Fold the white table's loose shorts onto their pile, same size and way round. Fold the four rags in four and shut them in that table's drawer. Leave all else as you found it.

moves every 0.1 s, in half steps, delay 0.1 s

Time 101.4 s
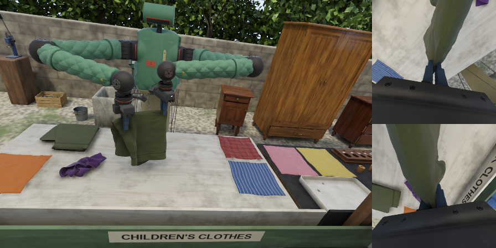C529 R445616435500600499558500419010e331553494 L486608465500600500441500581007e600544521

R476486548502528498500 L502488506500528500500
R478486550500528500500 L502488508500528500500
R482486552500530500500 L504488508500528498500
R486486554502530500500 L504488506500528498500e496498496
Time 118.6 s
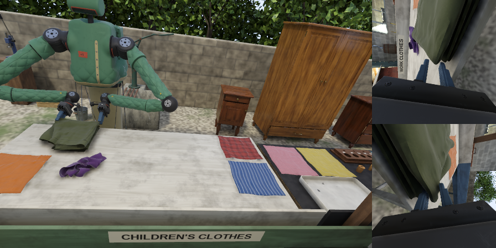C529 R304676525493548412505412452026e189632536 L372676536509548413496588547026e490634564

R472490506506500502500 L516496506506500502500
R484494502506500500500 L510498502
R496496502 L504498502502500500500
hold
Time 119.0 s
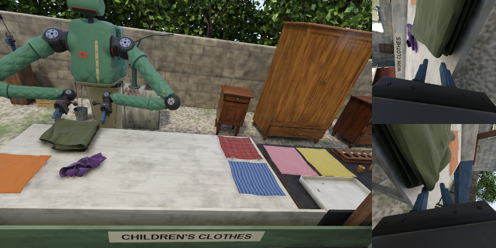C529 R300674526493551414505414449030e184629538 L375676537508551414495586550030e493632566

R500498502
hold
L500498502
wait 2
R484496484500500500503 L514496486502500500503
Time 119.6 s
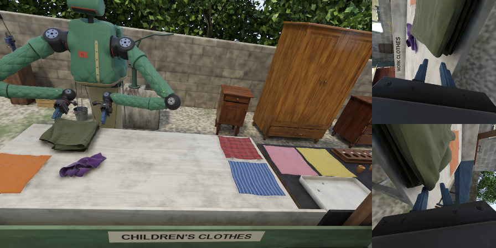C529 R300674526493551414505414449030e184629538 L375676537508551414495586551030e493632566

R468494462502498500505e460448506 L528492468502500500505
R460490442504498500500e448430508 L534486450504500500500
R460484430506496500507e448424512 L534482436508500500500
R468478422512496498500e454420506 L526474428514500502500
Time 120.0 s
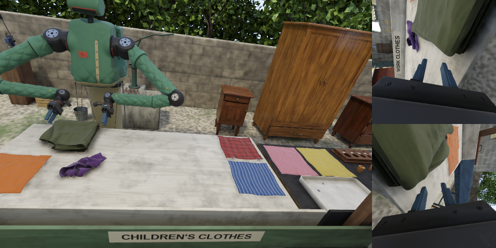C529 R292673514495554416506416446037e174616541 L381673526508554416495584554035e500621567

R476470418520496498500e462420500 L520466424520500502504
R484462414524496498500e470422494 L518460420522500502500
R488462418524496500503e480432490 L514460420522500502500
R488464420522496500500e486436488 L508462420524500502500
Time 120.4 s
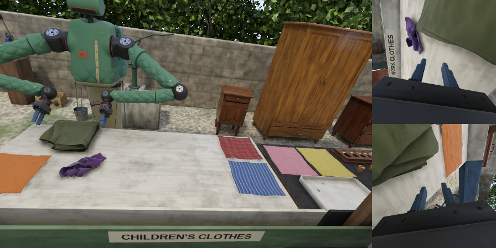C529 R288666495497567425507426433040e167599540 L385666509508567426494574566039e504607562

R488468422522496500500 L504464420524500502500
R488468424524498498500 L494464418524500502500
R488472428524498498500 L482466420524500504500e476460444
R486474428524498500500 L470466418524500504500e464464432
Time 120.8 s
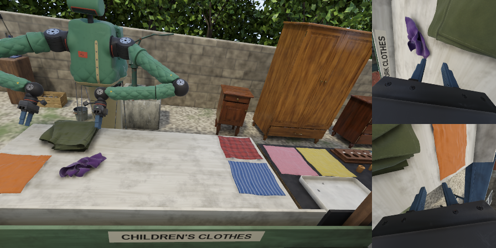C529 R285660478499579438508438422040e165588538 L384659491506579439492561579039e501597552

R488476430526498500500 L464468418524500502500e456470428
R490476432526498500500 L458472418524500502500e446478426
R490480434524498500500 L454476422524500502500e442484428
R492486434522498500500 L454484424522500502500e438488430
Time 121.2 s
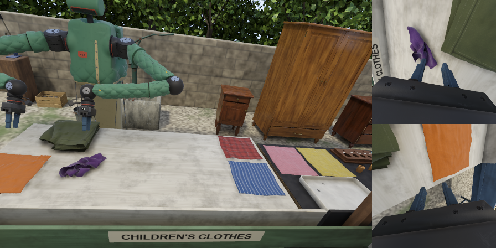C529 R283656464500588452509452413040e167583535 L376654474505588453491547588039e494593541

R494490434522500500500 L452488426522500504500
R494496434520500500500 L450494426520500504500
R496500434518500500500 L446502426518500502500
R496502432518500500500 L440506426516500502500
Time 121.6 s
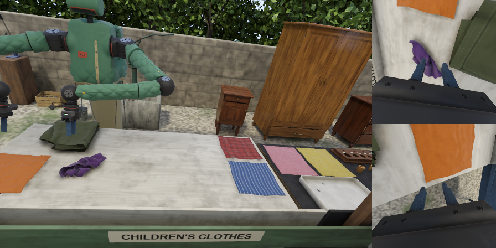C529 R281655449501594467509467406040e171580528 L365653457503595468491532594039e481591527

R496506430518500500500e544498452 L434508424516500502500
R496510432518498500500 L434512426518500502500
R496510436516498502500 L436514432518500502500
R498512442516500502500 L438516438516500502500
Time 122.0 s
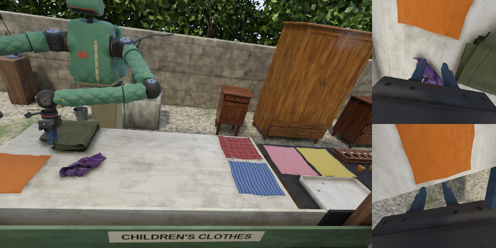C529 R279658433501598481510481402040e179579520 L351656440502598482490518598039e462592514

R500516448516500500500 L442520444516500502500e404512458
R498522460516500500500 L454526454514500502500
R498528468514500500500 L460534462512500502500
R500548476510500502500 L470556470510500502500
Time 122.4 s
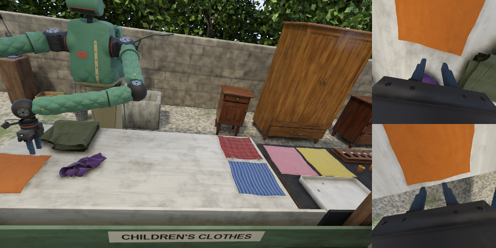C529 R279664421501600495510495401040e189582511 L337663427501600496490504599039e440596504

R500566480506500502500e548536470 L476572476506500500500
R500566488504500502500e542534476 L484570484504500500500
R502548494502500500500 L490552492
R500524500502500500500 L496528498500500502500
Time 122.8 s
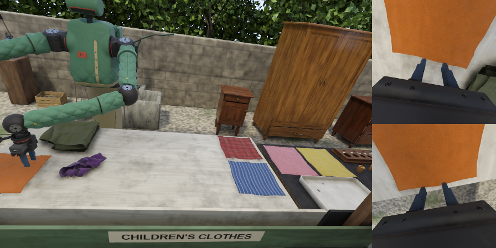C529 R278678418500600500510500401040e195587508 L333678423501600500490500600039e430602503

R502504502
hold
hold
hold
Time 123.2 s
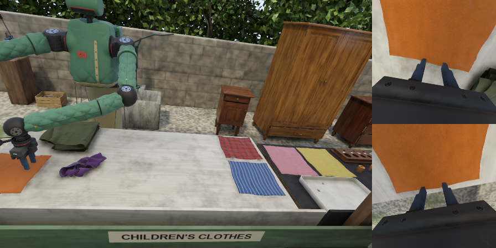C529 R278679418500600500510500401040e195588508 L333679423500600500490500600039e430603503

hold
hold
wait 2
R502502502 L504502504
R504508502 L504510506
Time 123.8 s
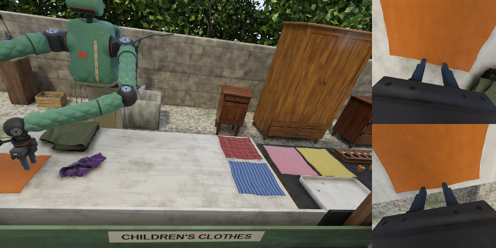C529 R278679418500600500510500401040e195588508 L333679423500600500490500600039e430604503

R504516502 L504518506
R504520502 L502520504
R504522502 L502522504
R504522504 L502524506
